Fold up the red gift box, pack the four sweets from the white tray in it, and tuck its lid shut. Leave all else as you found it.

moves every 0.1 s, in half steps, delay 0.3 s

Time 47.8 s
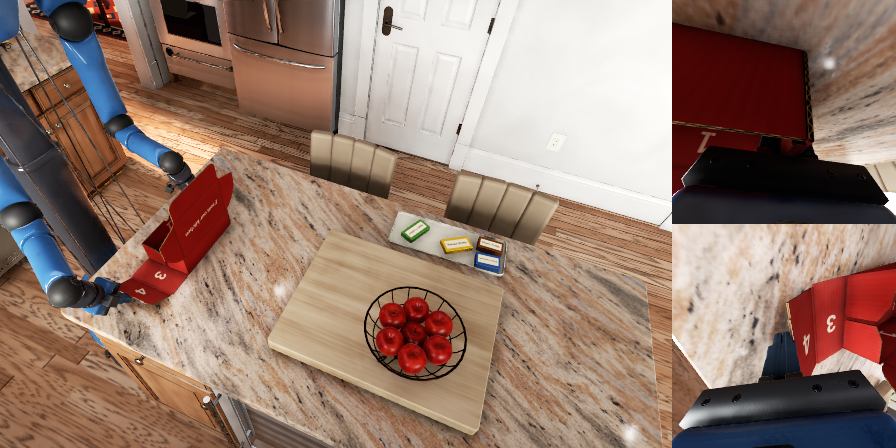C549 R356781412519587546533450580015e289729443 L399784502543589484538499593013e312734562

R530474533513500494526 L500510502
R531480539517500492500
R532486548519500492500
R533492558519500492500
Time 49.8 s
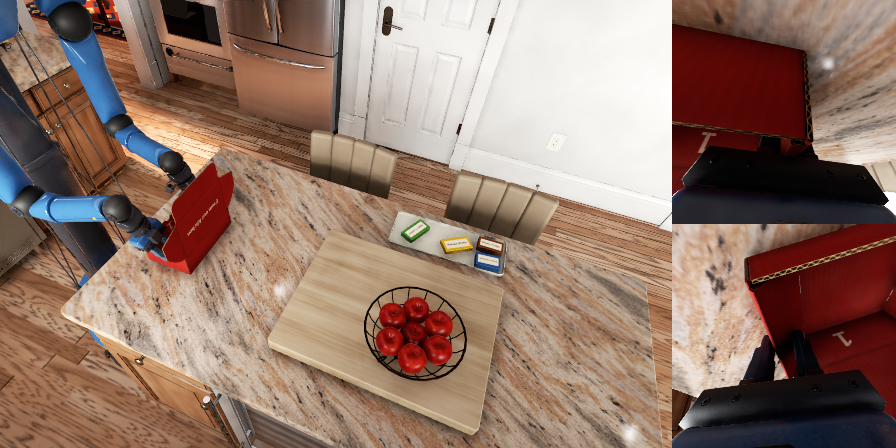C549 R380775447539592493537491592027e279734464 L399784502543589484537499593013e312734561

R495540489500502502490
R497530492500502504492
R497530492500502504493
R497530494500502504494
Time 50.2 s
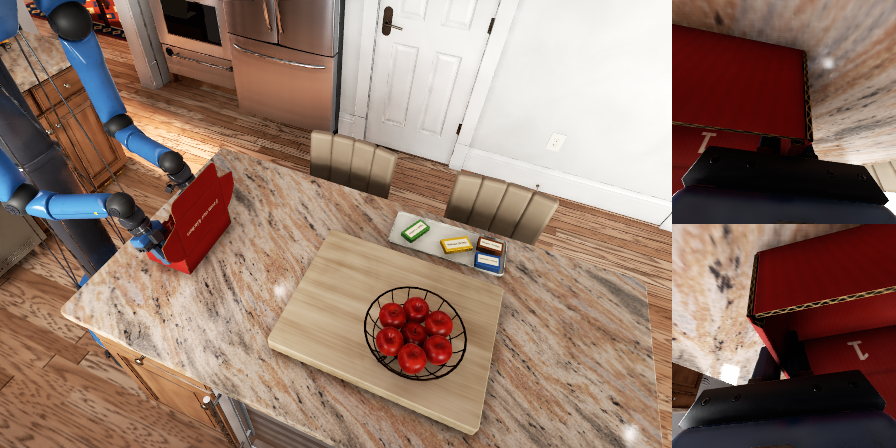C549 R379780445544588483537500593014e275734464 L399784502543589484537499593013e312734561

R497530494500502504497
R497534494500502504494
R497538492500502504497
R497544492
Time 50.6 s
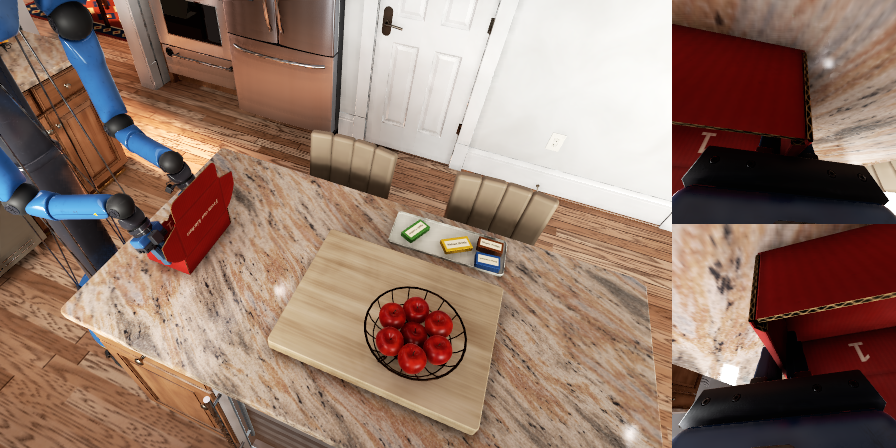C549 R379780445544588483537500593013e275734464 L399784502543589484537499593013e312734561

R495548493
R495550493
R497544494 L502510500504502500521
R497542492495502507500 L502518502508502497500
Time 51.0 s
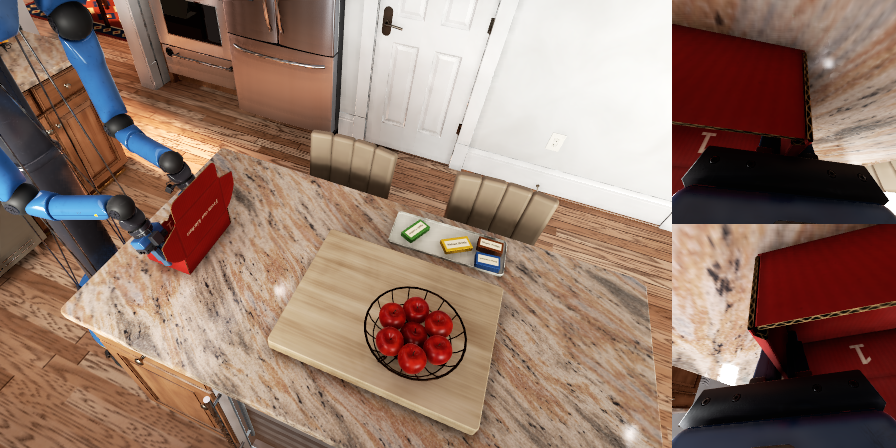C549 R379783445544588482537500593014e275734464 L399784502543589484537499593013e312734561

R497542490485502510510 L505524505514502496500
R494540487479502511500 L505530509519500494500
R496532486479502507500 L507532509521500491500
R499532488486502504500 L505532505
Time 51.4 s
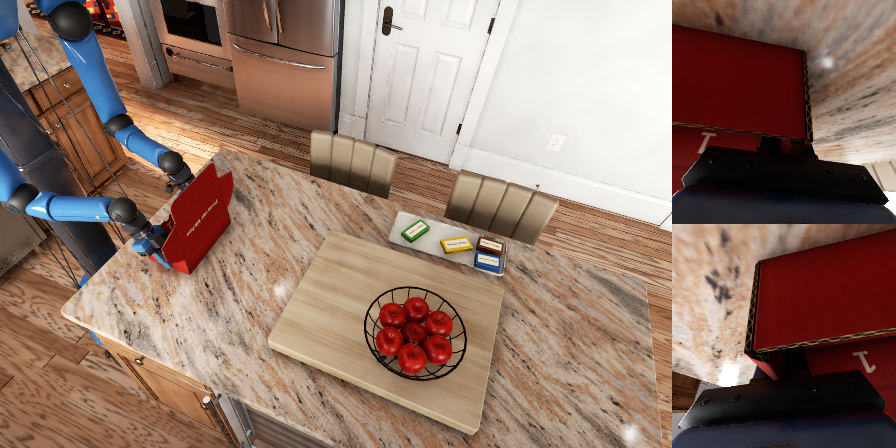C549 R379785445542589481537503593021e277734464 L399785502544589486537496593024e313734561

L504532501
L504532501503498496500
hold
hold
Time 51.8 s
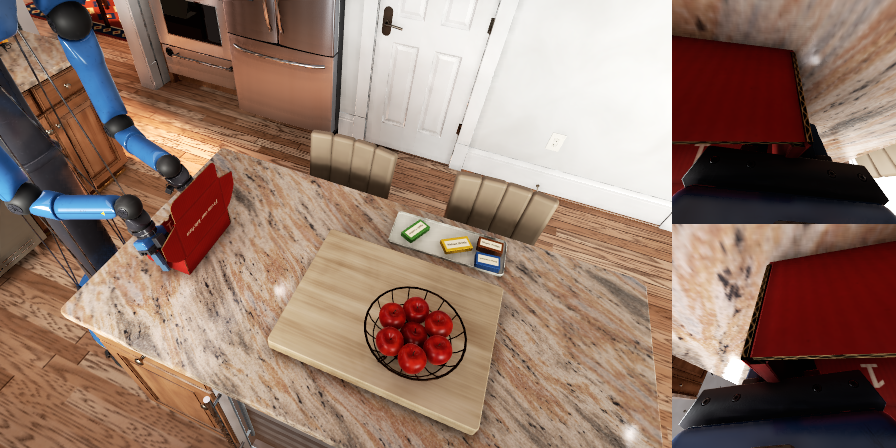C549 R378785444537589473536513592024e278734465 L399785504546589494538487591034e314734559

hold
R498510496504504498511 L500512498494498501506
R496484500511504495521 L495486495486498504511
R489440505513502490500 L491442493482498502500
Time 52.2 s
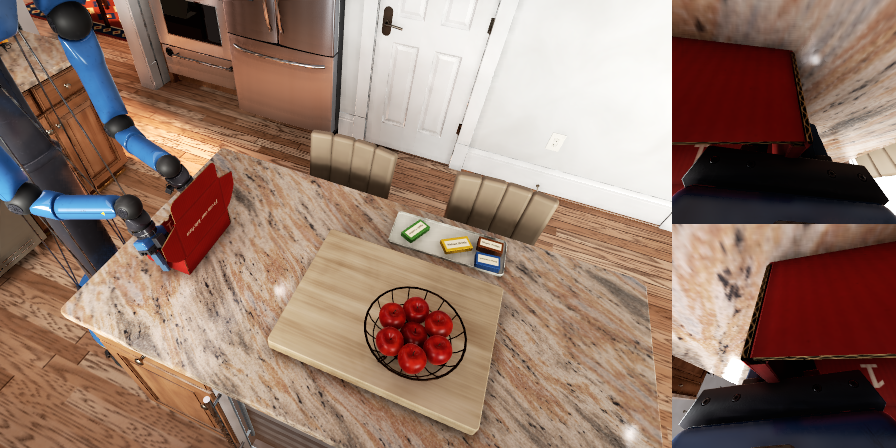C549 R378785444537589473536513592024e278734465 L399785504546589495538486591034e314734559

R479400507513502488518 L486400500482498500516
R464382488506500487500 L491380527485496494500
R455378461498498484510 L507378556490494487517
R455388427494496483500 L528388583494492483500
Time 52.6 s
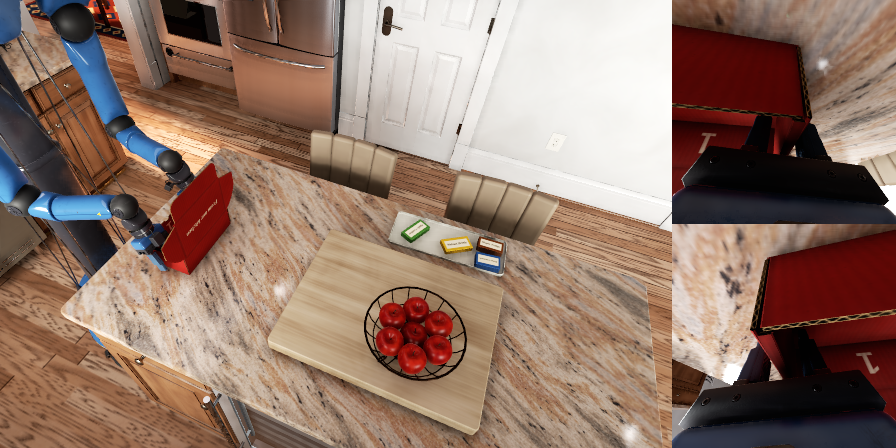C549 R377776444540589481537503593050e273735465 L398776502542590486538497592036e311735562

R457400398492496481510 L545400601494490481510
R464402388492496481500 L551402605493488479500
R469398393492496481507 L552398598495488478507
R484384405491496479500 L556386578495488476500
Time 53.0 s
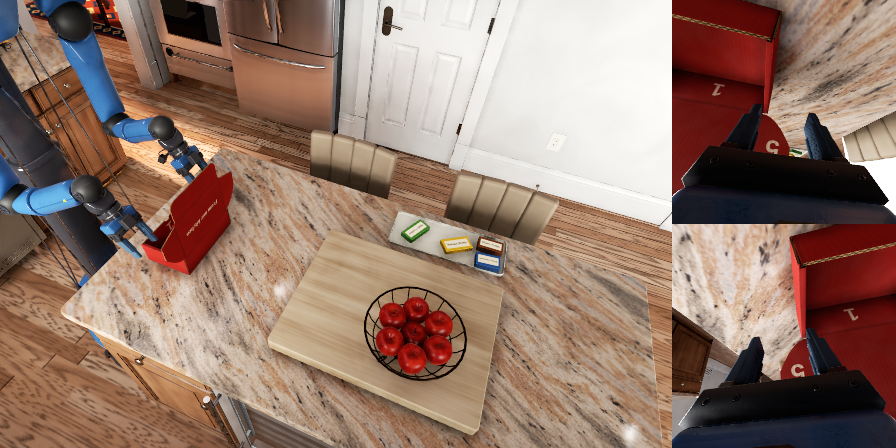C549 R367750433552583481536499593067e267735465 L401750516552583481533501594068e308735565

R500374415491496477506 L559376557495488476505
R509382428491496479500 L556382544495488478500
R513398440492496483500 L551398534498488480500
R511426456494498487500 L537424526498492486500
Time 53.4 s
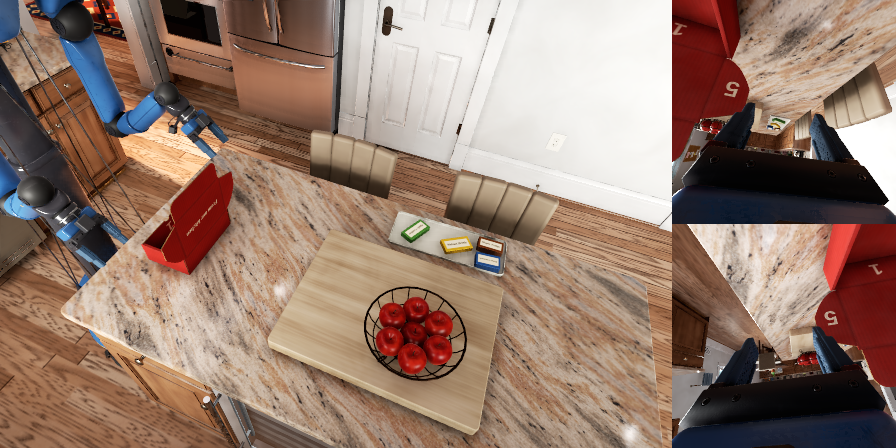C549 R362722410567571478532499595083e276734458 L414722537569571483524500597083e317734563

R505450471497498490500 L524448517499494490500
R501474488 L509474511
L500492504500500498503
hold
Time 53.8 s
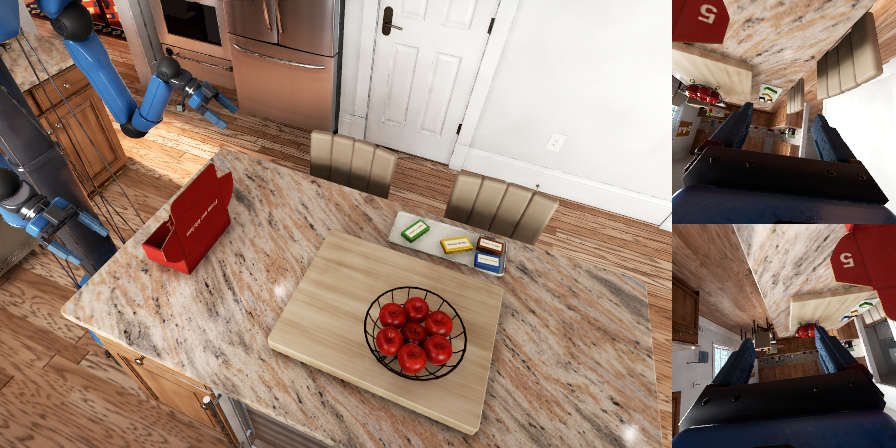C549 R365705399575562477530500596083e285731447 L423705542577562486518500598083e330732561

R500500500
hold
hold
hold
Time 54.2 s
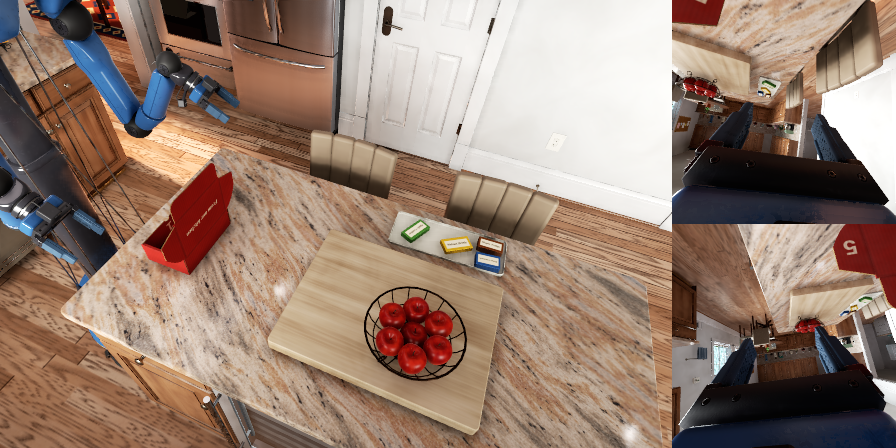C549 R364703399575562477529500596083e286731447 L423703543578561486518500598086e330731561

hold
hold
hold
hold
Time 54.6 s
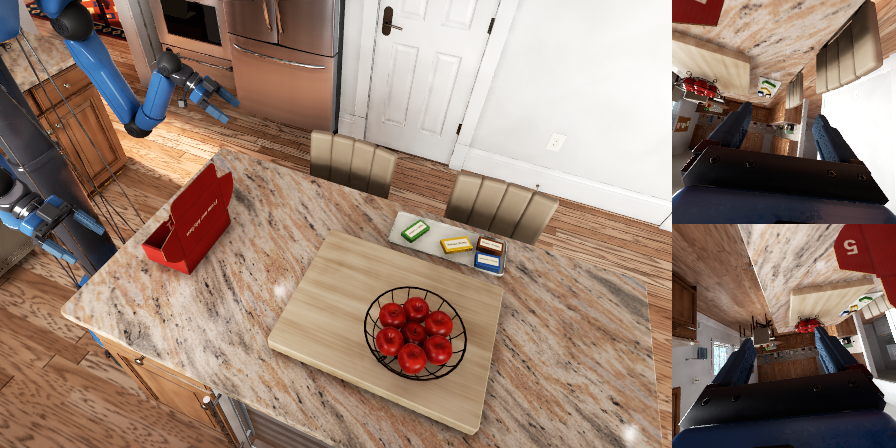C549 R365704399575562477529500596083e286731447 L423704543578562486518500598086e330731561

R496500502 L498500500
R495500505
L498500502
hold
